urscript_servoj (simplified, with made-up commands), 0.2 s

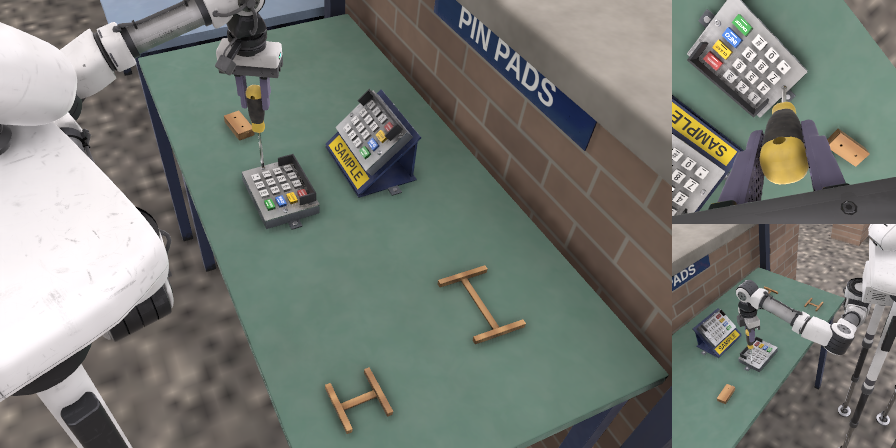R joints -82 105 75 97 -107 -102 124, 665 258 200, 1 0 -100, -62 79 -1, 31. Torso joints 630. Base. Camera 99 -559 913, 47 49 -73, 73 -69 1
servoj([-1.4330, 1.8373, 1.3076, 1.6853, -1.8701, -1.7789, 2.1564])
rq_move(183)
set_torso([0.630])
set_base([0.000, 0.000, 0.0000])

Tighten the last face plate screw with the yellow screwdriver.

servoj([-1.4224, 1.7963, 1.2766, 1.6917, -1.8304, -1.8155, 2.6829])
rq_move(206)
set_base([0.000, 0.000, -0.0001])
